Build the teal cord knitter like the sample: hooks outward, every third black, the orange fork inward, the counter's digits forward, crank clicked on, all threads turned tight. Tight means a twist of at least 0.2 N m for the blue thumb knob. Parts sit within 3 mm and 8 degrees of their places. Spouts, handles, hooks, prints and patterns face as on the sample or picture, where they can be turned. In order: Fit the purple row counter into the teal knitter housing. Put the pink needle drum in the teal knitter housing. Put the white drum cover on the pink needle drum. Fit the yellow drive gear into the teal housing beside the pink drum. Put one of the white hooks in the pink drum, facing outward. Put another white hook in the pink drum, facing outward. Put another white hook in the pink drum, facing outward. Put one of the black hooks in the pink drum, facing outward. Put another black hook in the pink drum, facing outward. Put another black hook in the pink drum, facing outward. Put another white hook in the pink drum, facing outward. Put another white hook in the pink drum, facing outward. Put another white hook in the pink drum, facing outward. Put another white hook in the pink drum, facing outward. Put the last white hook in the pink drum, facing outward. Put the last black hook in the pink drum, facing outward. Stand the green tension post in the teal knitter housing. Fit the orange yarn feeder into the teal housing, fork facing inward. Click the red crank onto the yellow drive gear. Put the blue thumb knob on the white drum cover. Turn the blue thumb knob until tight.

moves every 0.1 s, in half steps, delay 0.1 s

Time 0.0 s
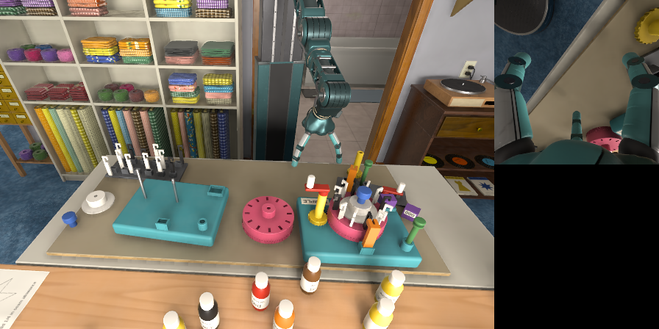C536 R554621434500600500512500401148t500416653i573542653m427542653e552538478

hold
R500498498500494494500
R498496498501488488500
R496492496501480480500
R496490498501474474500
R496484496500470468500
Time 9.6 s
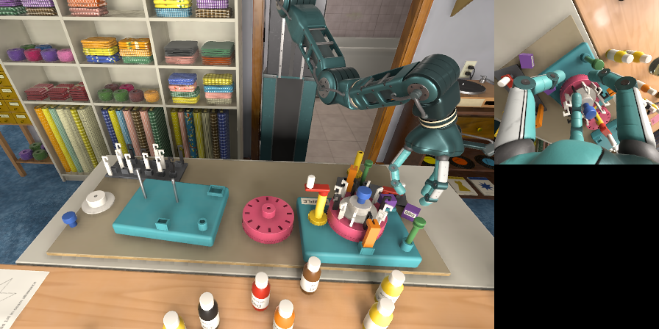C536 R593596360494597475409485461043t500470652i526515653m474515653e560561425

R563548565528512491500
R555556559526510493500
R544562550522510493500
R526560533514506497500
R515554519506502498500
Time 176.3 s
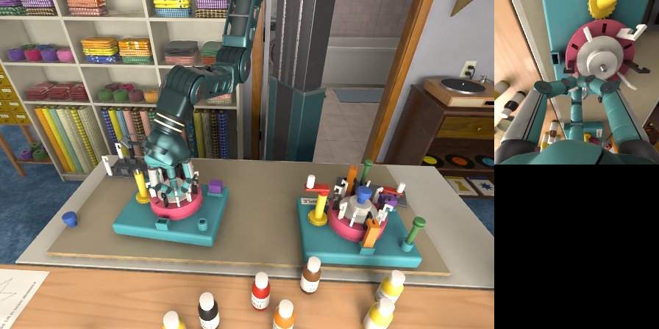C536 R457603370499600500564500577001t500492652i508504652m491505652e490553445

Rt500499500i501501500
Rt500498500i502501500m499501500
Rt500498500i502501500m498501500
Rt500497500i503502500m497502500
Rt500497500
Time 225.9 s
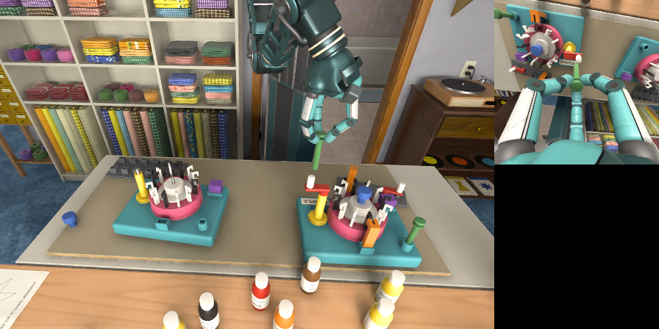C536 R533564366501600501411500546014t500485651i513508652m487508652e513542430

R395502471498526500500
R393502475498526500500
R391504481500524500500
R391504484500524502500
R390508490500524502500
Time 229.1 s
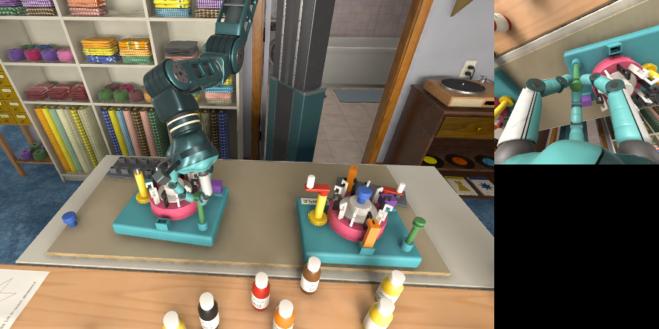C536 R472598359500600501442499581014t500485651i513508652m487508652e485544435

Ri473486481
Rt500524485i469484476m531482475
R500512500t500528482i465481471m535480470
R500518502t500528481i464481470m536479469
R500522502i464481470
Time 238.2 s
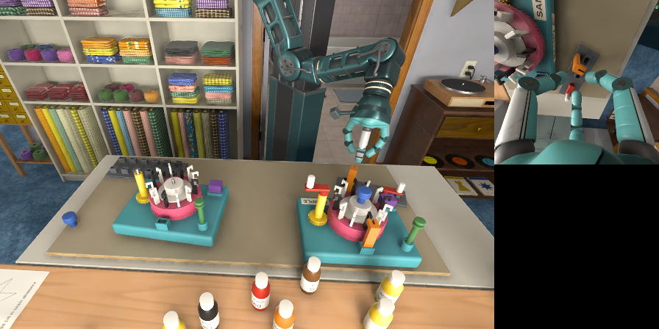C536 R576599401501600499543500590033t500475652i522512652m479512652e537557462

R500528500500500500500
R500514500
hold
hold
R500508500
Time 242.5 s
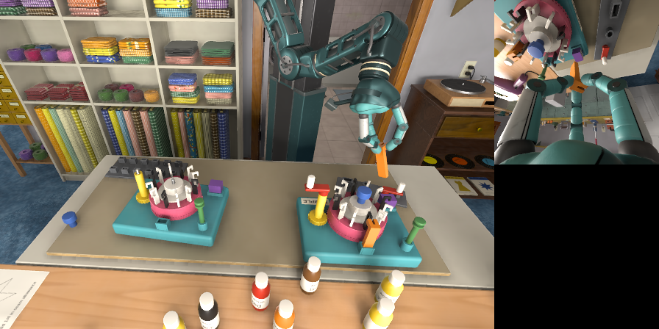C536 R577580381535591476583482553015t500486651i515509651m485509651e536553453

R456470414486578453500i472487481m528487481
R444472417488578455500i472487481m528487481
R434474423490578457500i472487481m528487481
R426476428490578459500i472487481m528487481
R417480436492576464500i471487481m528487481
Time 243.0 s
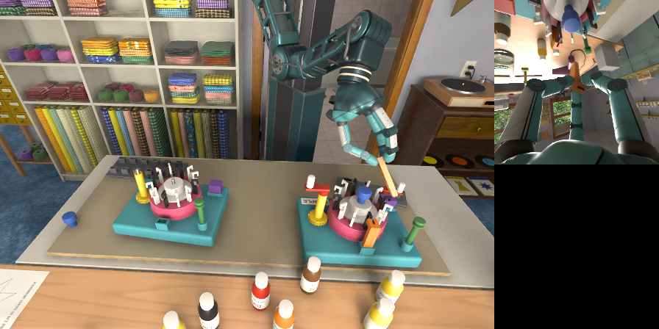C536 R563572358539570440586449495015t500486651i515509651m485509651e530551446

R411486445492574466500i471487481m529487481
R404488453492572468500t500516491i471487481m529487481
R402490463494572470500i471488481m529488481
R399492469494572470500i471488481m529488481
R397494477493572472500i471488481m529488481
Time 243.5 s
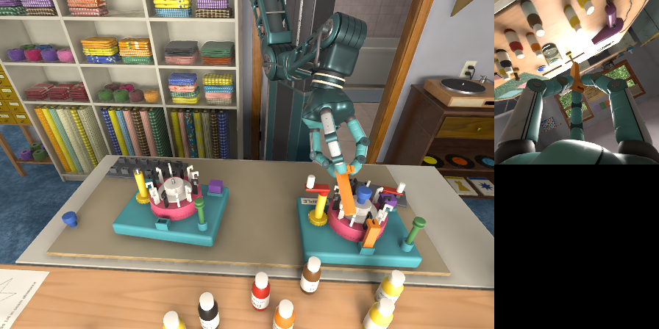C536 R538568345509557419548426453015t500486651i515509651m485509651e523550441

R395496483493570474500i471488481m529488481
R394498491491570474500i471488481m529488481
R394502497491572476500i471488481m529488481
R394502505489572475500i471488481m529488481
R393502509489574473500i471488481m529488481
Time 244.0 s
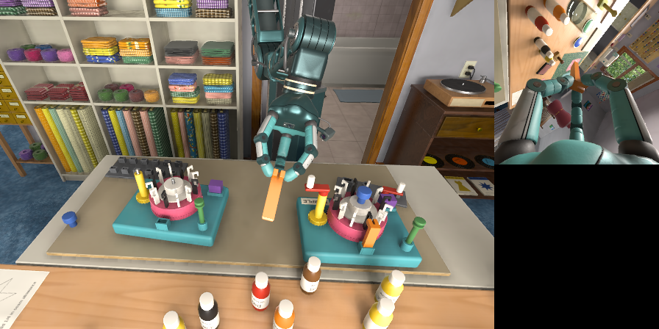C536 R510568341469554421494416445015t500486651i515509651m485509651e516549438

R395506515487574473500i471488480m529488480
R395506519485578473500i471488480m529488480
R399510525483580471500i471488480m529488480
R402512529482582469500i471488480m529488480
R408514531480582469500i470488480m529488480
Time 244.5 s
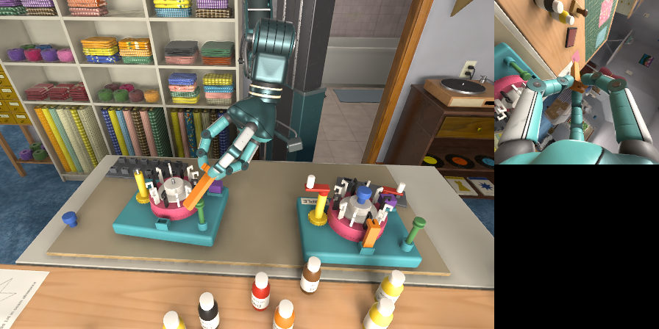C536 R482570347437557448445420479015t500486651i515509651m485509651e508547435

R414516534478582469500i470488480m530488480
R424518532476580467500i470488480m530488480
R432522531474580467500i470488480m530488480
R443524527474578465500i470488480m530488480
R449526525474578463500t500515492i470488480m530488480
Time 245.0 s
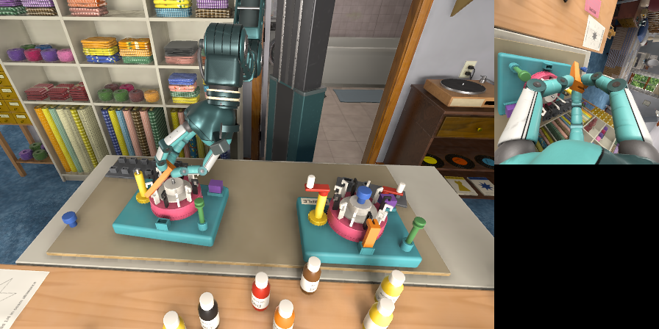C536 R461575356431571485431442543015t500486651i515509651m485509651e498546434

R457524522474576461500i470488480m530488480
R465524516474572461500i470488480m530488480
R473524513476568463500i470488480m530488480
R478522509478562463500i470488480m530488480
R482520507480558463500i470488480m530488480
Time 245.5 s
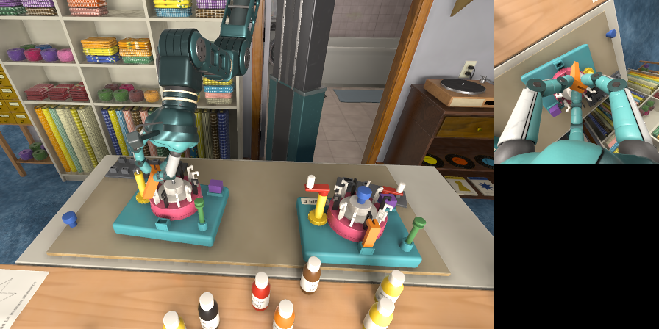C536 R452582361457590505462477589015t500486651i515509651m485509651e489545435

R486518505482554465500i470488480m530488480
R488520503482554465500i470488480m530488480
R490522501484554463500i470488480m530488480
R490530501486546467500i470488480m530488479
R494540500491532478500i470488480m530488479
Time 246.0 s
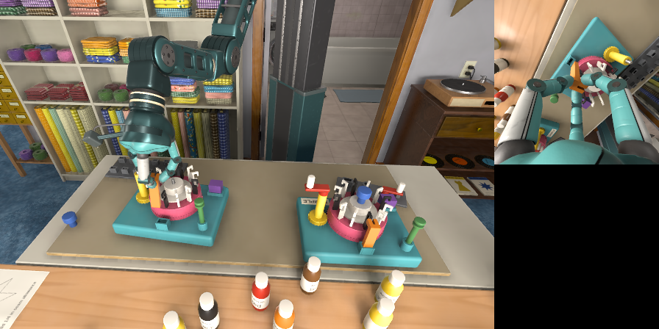C536 R449588362491600503506498600015t500486651i515509651m485509651e482544437

R498544502495518486500i469488480m531488479
R500534500i469489479m531488479
R500520500i469489479m531488479
R502508500i469489479m531488479
Rt500514492i469489479m531488479
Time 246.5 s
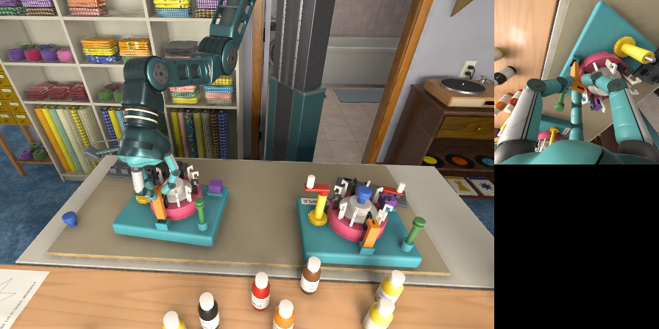C536 R449596362500600499517500598015t500486651i515509651m485509651e480545439

Ri469489479m531488479
Ri469489479m531488479
Ri469489479m531488479
Ri469489479m531489479
R500500498502500500500i469489479m531489479
R498502496504500500500i469489479m531489479
R498504494i469489479m531489479
R498506494504500498500i469489479m531489479
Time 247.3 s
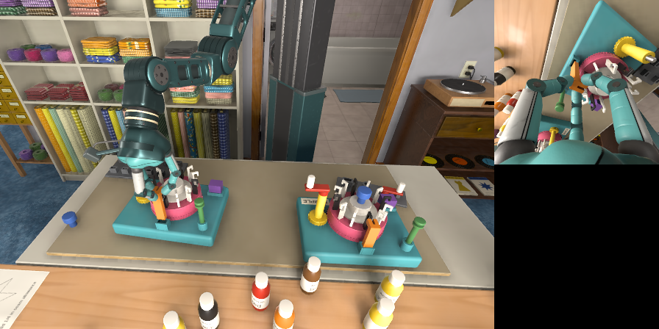C536 R449597361500600501517499599015t500486651i515509651m485509651e480544438

R498506496t500514493i469489479m531489479
R498508498i469489479m531489479
R500510500i469489479m531489479
R500512502i469489479m531489479
R500510502i469489479m531489479
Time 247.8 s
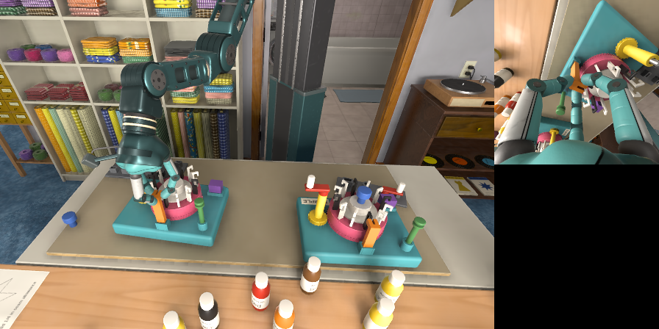C536 R449599360501600503517497598015t500486651i515509651m485509651e479543436

Ri470490480m530490480
R500508500i470490481m530490481
Ri469489480m530489480
Ri469489480m531489480
R500510502t500520488i462485470m538484470
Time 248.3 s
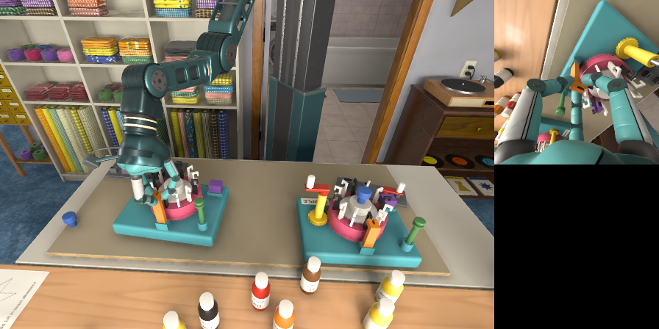C536 R449599360501600502517498598015t500486651i515509651m485509651e479542436

R500516502t500522487i461484468m539483468
R500522502i461484468m539483467
R500526500i461484468m539483467
R500530502i461484468m539484469
R502534502i461484469m538485470
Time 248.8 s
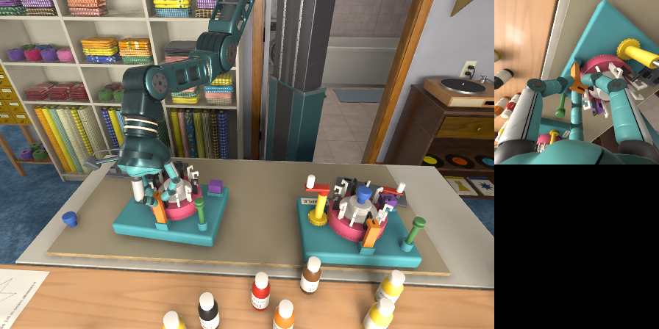C536 R448600360501600502517498598014t500487650i515509651m486508650e479542436

R502536502i462485470m538485471
R500536500i461484469m538485470
R500532498t500520488i461484469m538484470
Ri461484469m538485470
Ri461484469m538485470
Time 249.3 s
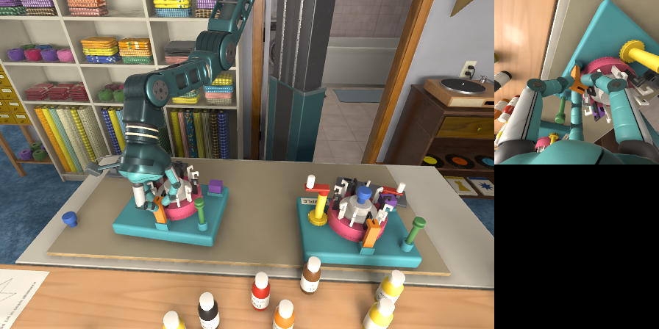C536 R448604360501600502517498599014t500487650i515509651m486508650e479541435

Ri461485469m538485470
Ri461485469m538485470
Ri461485469m538485470
Ri461485469m538485470
R500518502i461485469m538485470
R500512502i461485469m538485470
R500504500i461485469m538485470
R500498500i461485469m538485470
R500496500i461485469m538485470
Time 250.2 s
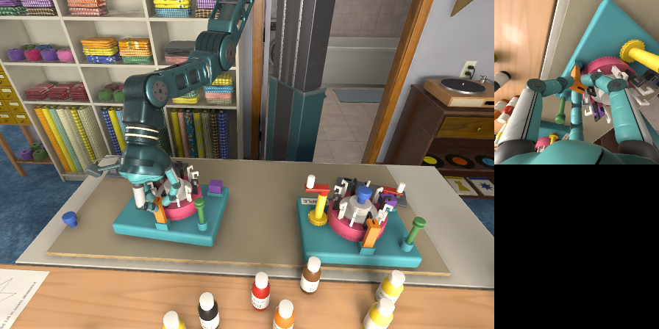C536 R448604360501600503517497598014t500487650i515509651m486508650e479542435

Rt500520488i461485468m538485469
Ri461485468m538485469
Ri461485468m538485469
Ri461485468m538485469
Ri461485468m538485469
Ri461485468m538485469
Ri461485468m538485469
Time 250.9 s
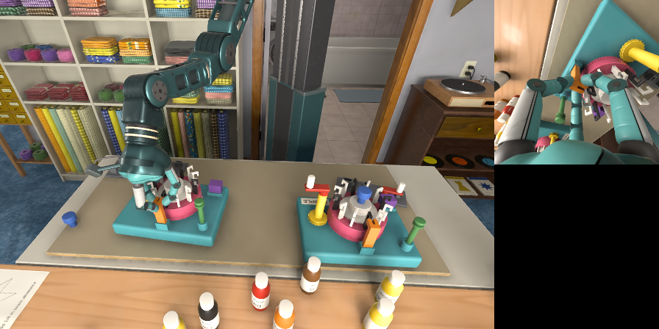C536 R448604360501600503517497598015t500487650i515508651m485508650e479542436

R500500500i461485468m538485469
Rt500510495i478491487m522491488
R500502500t500499500i499500500m501500500
Ri501500500m499500500
Rt500499500i501500500m499500500
Rt500499499i501500499m499500499
Rt500498500
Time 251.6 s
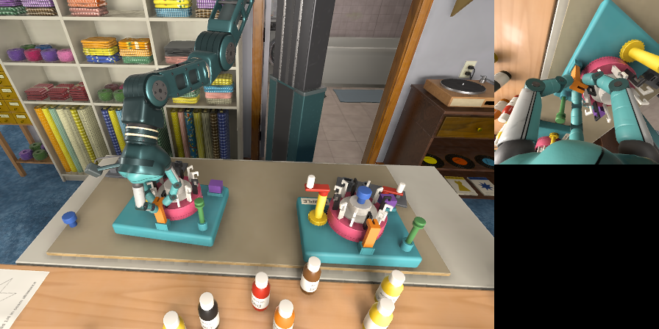C536 R448603360501600502517497599019t500485651i517510651m483510651e479542435

hold
Rt500499500
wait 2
R500484500
R500468500
R502454498
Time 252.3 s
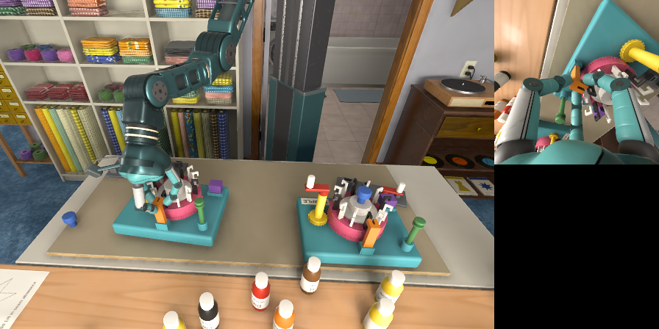C536 R448603360501600503517497598022t500483650i518510651m483510650e479542436

R510450499500498500500t500495501i503502501m497502501
R532454492500492500500t500493501i504502501m496502501
R555462485500488500500t500493501i504502501m496503501
R579468478500484500500t500495501i503502501m497502501
R595472477500480500500
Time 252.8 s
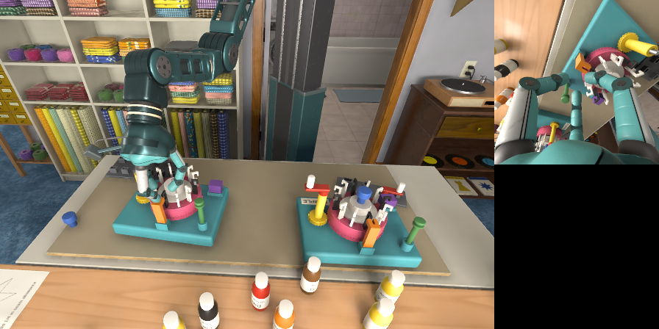C536 R454591358501600502512498599030t500477651i521512651m480512651e482542435

R605478479500478500500
R609480483500478500500
R611482490500478500500
R610486494500478498500
R610490500500478498500
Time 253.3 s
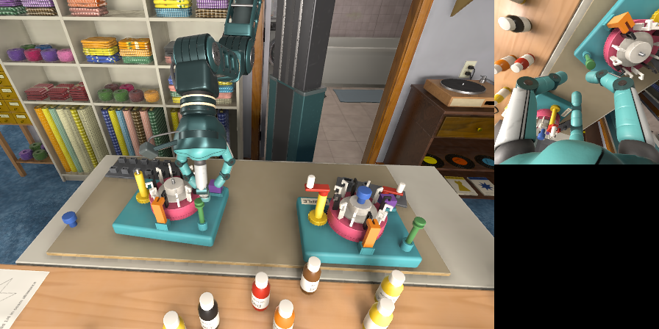C536 R481585353499600502493498600035t500474652i522513652m478513652e494544433

R610490504500478498500
R610492508500478500500
R610492512500476500500
R609494518500476500500
R609494521498476498500
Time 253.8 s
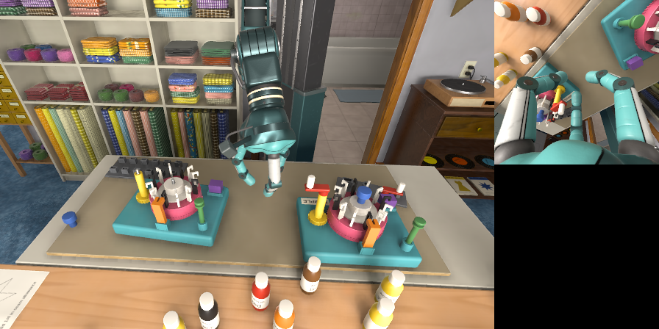C536 R510583354499600502473498596035t500474652i522513652m478513652e506546433

R609498527500478498500
R606498533500478498500
R604498537500476500500
R602500541500476500500
R602502545500476498500
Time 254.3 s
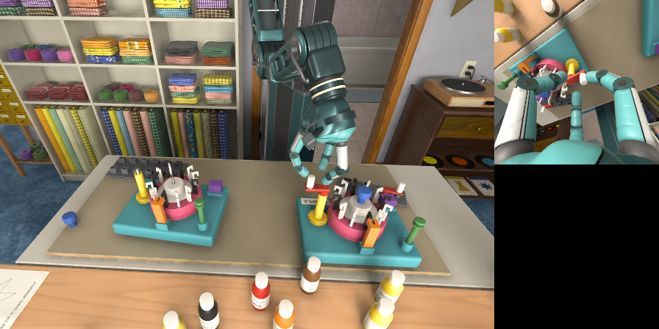C536 R539582362499600501453499588035t500474652i522513652m478513652e518548437

R600502551500476498500
R595504557500476498500
R593506561500476500500
R591510565500476500500
R587512566500476498500
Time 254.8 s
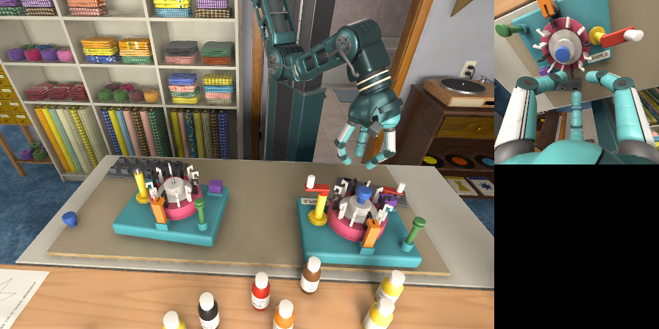C536 R565583375499600500435499576035t500474652i522513652m478513652e528551444

R579516566500478498500
R567520561500480498500
R550528551500484500500
R534532536500488500500
R517536519
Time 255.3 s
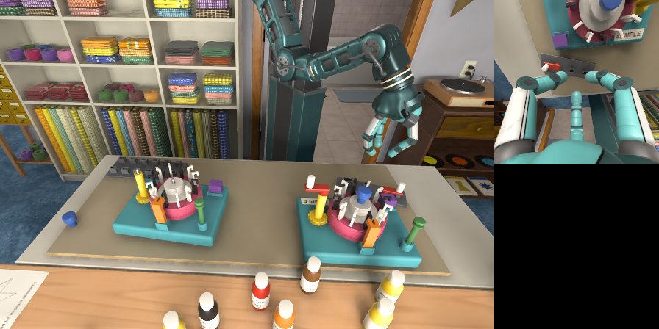C536 R584588391500600500422500563035t500474652i522513652m478513652e534554453

R506536506
R500524500500500498500
hold
hold
hold
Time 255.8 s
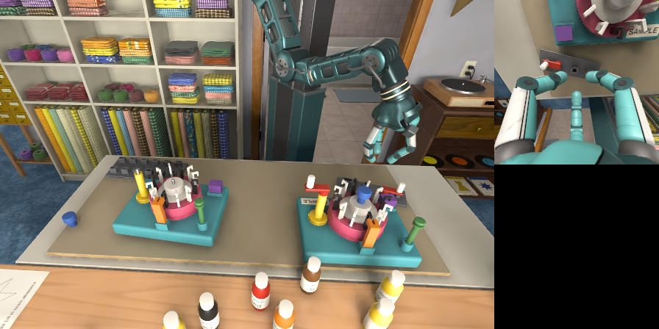C536 R586595394500600500420500560035t500474652i522513652m478513652e534556455

hold
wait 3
Re502510496
Re504518494
R500498500e506524492
Re506524490
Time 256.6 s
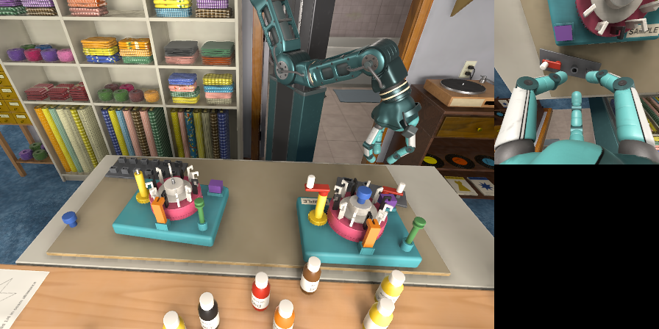C536 R586595394500600500420500561035t500474652i522513652m478513652e534558455

Re508528490
Re509530488
Re511530487
Re511530487
Re511530487
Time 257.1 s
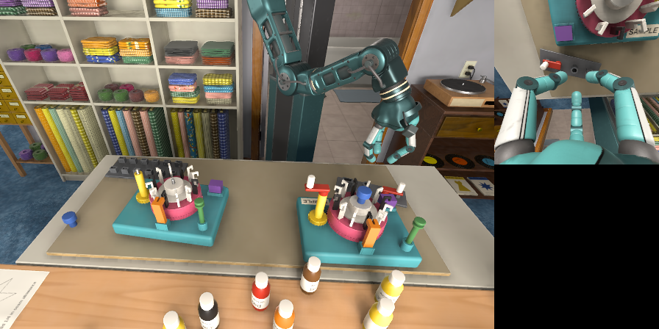C536 R586595394500600500420500560035t500474652i522513652m478513652e536565453

Re511530487
Re511528485
Re511526485
Re511526485
R500500500e511524485
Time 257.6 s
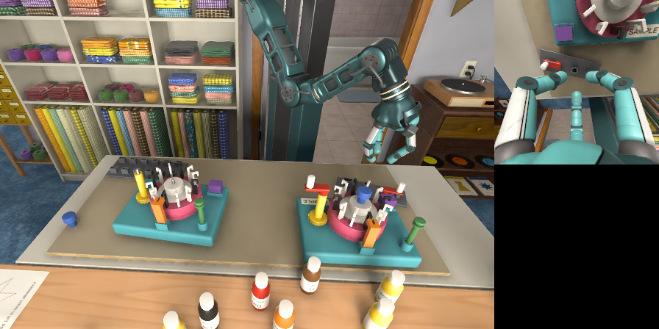C536 R586595394500600500420500561035t500474652i522513652m478513652e538573449

Re511522487
Re509516488
R500500500e506512492
Re504508494
R500502500
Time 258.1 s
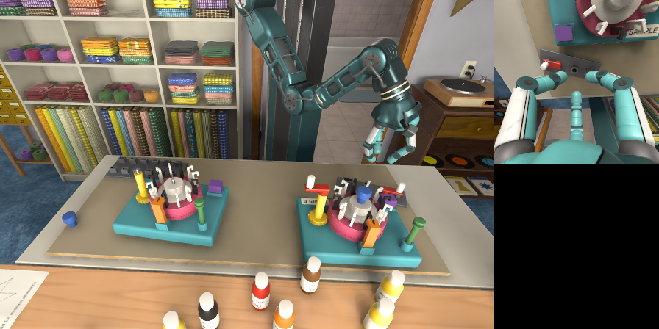C536 R586595394500600500420500561035t500474652i522513652m478513652e541578446

hold
hold
hold
R502502500500490504500
R502504500502478508500
R506506500503468510500
